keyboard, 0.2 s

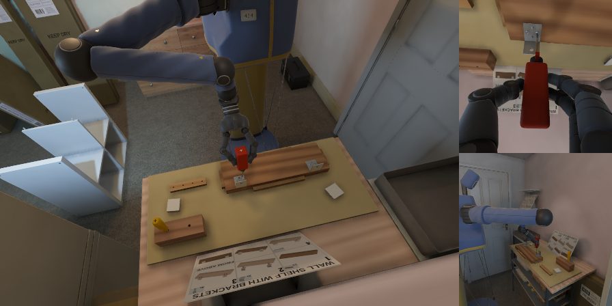R -5 699 451, 16 70 -70, 98 -1 21, 35, tips 0 -29 175, 15 29 177, -15 29 177. Camera 914, -6 82 57, 100 7 0

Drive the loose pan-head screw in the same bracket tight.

> x15
